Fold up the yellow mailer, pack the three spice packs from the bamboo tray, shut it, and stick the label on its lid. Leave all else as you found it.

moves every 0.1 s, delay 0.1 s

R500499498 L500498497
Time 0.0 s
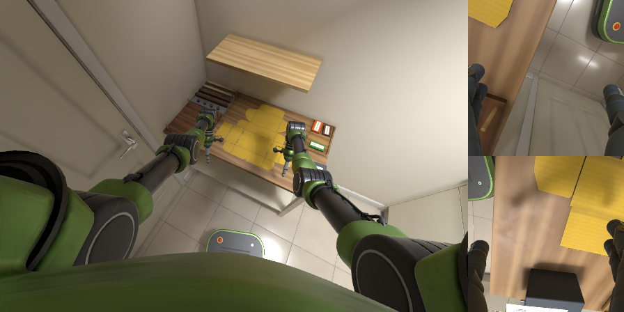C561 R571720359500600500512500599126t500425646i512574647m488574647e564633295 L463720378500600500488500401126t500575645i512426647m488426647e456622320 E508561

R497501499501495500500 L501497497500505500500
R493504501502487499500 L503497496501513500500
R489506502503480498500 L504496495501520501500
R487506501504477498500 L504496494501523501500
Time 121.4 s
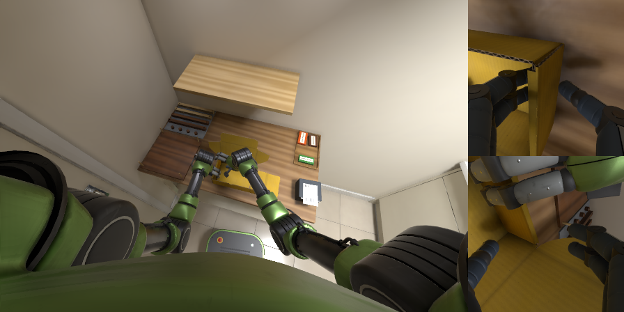C561 R483711355434561543443422524072t500443645i512533647m488532647e546651259 L470730344538593499410537525026t500523645i512480646m488479647e449655256 E508561

R554467498501496499500 L502456500498501494500
R552463497500495498500 L518461505500501496500
R551464490500495498500t500503500 L537471510502500499500
R549475474500495496500 L554484513504500501500
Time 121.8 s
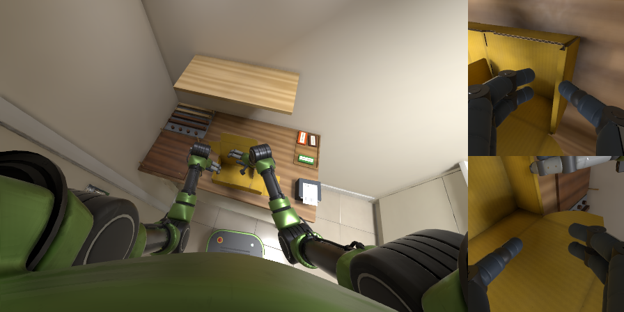C561 R502700355433562541441422521050t500465645i512533647m488532647e552653253 L473717345543590498413542525026t500523645i512480646m488479647e449655256 E508561

R543487460500494494500 L559496512504500502500
R534503447500494492500 L549512509504500502500
R524514442499494491500 L533527506
R516523439499494490500 L518539504
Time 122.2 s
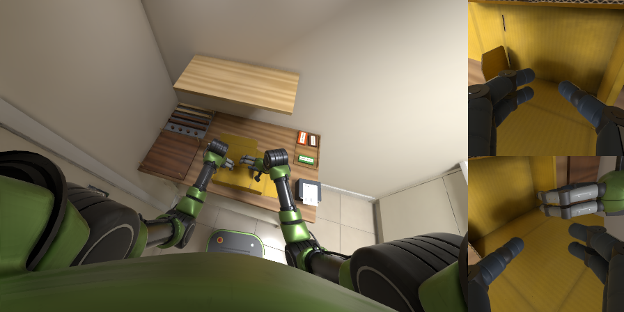C561 R516696341435566537434426517049t500466646i512533647m488532647e556655241 L491717349541591502412539527026t500523645i512480646m488479647e452654262 E508561

R511527440499494490500 L510544503
R509530441499494489500 L506544503
R509532444499494490500 L505541503
R508538454499494491500 L503532501
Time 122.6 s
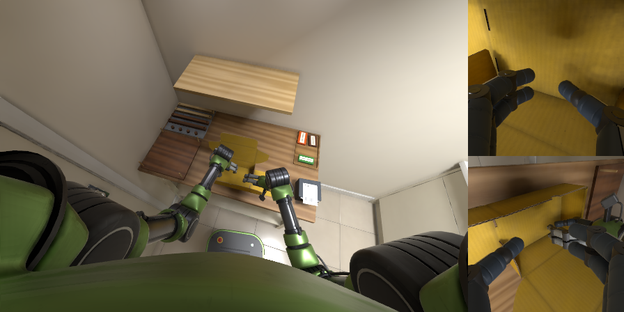C561 R521705321441575532425435512049t500466646i512533647m488532647e560654224 L495731351541591503412539527026t500523645i512480646m488479647e455653267 E508561

R507542466499495493500 L502524500
R505541482499497495500 L500517500
R503535493 L500514500
R501524499 L500512499
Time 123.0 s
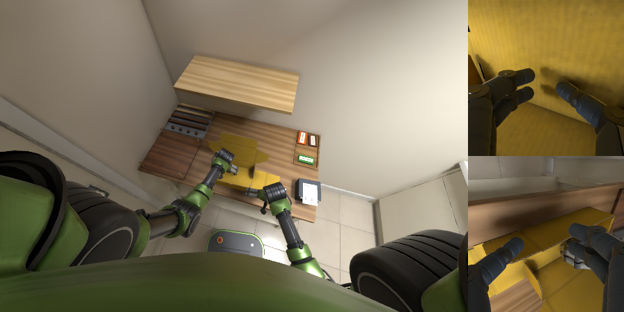C561 R523719311446579528419442509049t500466646i512533647m488532647e563652215 L495739353541591503412538527022t500519644i512480646m488479647e456652271 E508561

Lt500506503
Lt500509504
Lt500511505
Lt500513506
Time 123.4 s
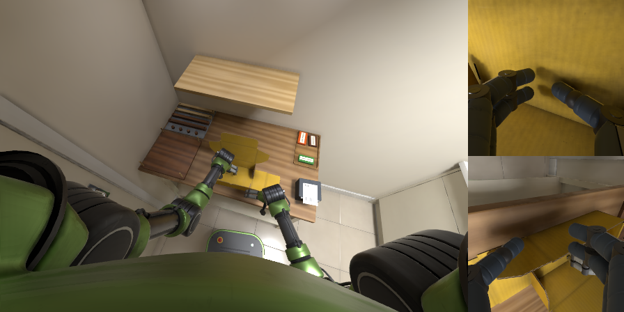C561 R524724311446580528419442509049t500466646i512533647m488532647e564653216 L495740353540591503412538527018t500515642i512480646m488479647e457652272 E508561

Lt500514506
Lt500516506
Lt500517506
Lt500518506
Lt500519506
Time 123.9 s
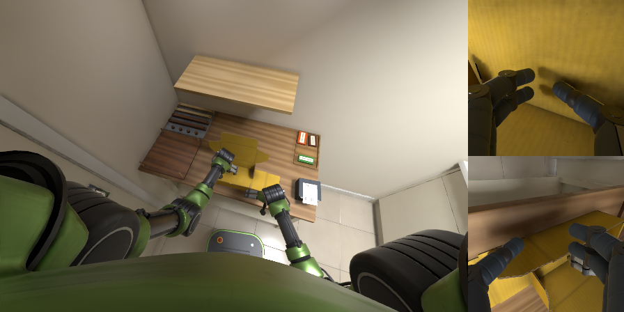C561 R524724311446580528419442509049t500466646i512533647m488532647e564653217 L495739353540592504411538527020t500516643i512480646m488479647e457652272 E508561

R500501503 Lt500520506
Lt500521506
Lt500521506
Lt500522505
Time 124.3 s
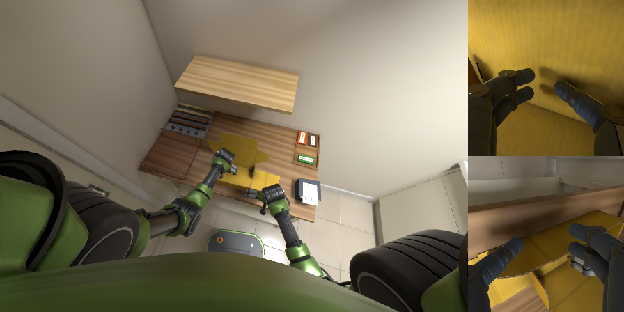C561 R524724312446580528419442509049t500466646i512533647m488532647e563653217 L495739354540592504411538527021t500518644i512480646m488479647e457652273 E508561

R501500502 Lt500523505
Lt500524505
Lt500525505
R502501506 Lt500526504
R508501516 L501510498
R513501528500499500500 Lt500527504
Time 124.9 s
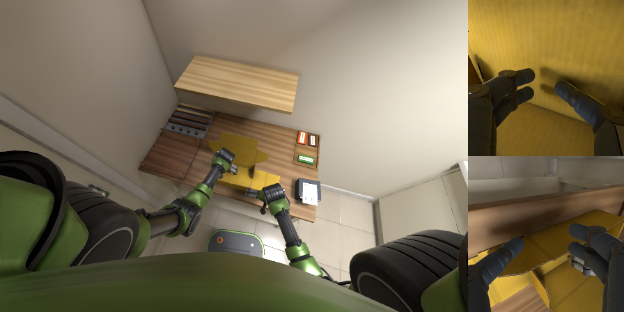C561 R524724313446579528419442509049t500466646i512533647m488532647e563653218 L496738354540592504411538527022t500519645i512480646m488479647e457652273 E508561

R513501540 L500510499t500527504
R505501547
R490501547 Lt500527504
R476500541
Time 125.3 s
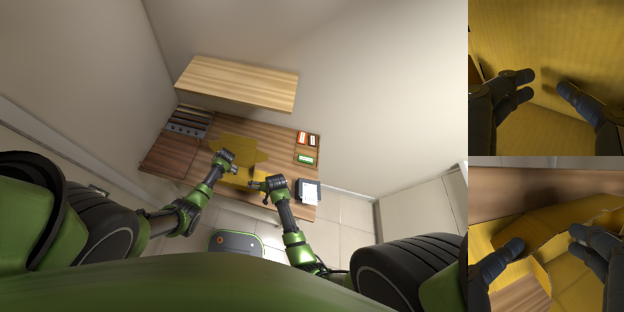C561 R526724327446579527419442508049t500467646i512533647m488532647e558655231 L496738353540592504412538527024t500520645i512480646m488479647e456652272 E508561

R464500529t500499500
R459500517 Lt500528503
R462500504
R469500495 Lt500529503
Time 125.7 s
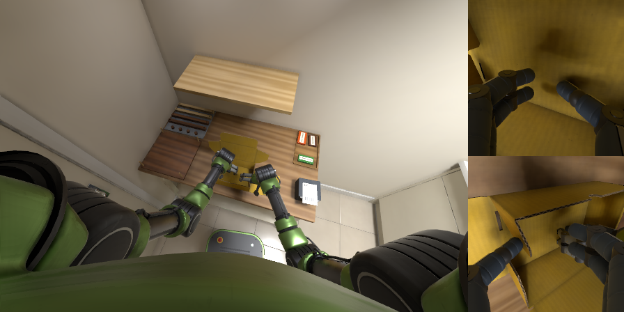C561 R515724334446580527419442508051t500465646i512533647m488532647e557655239 L496738353540592503412538527024t500521645i512480646m488479647e456652272 E508561

R477501490
R484501490t500502500
Lt500529503
hold
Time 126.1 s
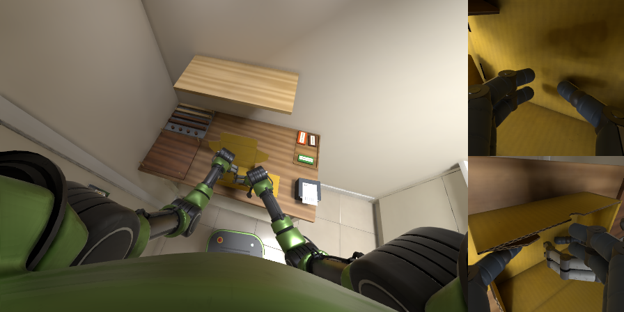C561 R508724331446580528419442508050t500465646i512533647m488532647e556655239 L496738353540591503412538527025t500521645i512480646m488479647e456652272 E508561

hold
Lt500529503
hold
R502500504t500502500
R511500510t500502499
R523500514
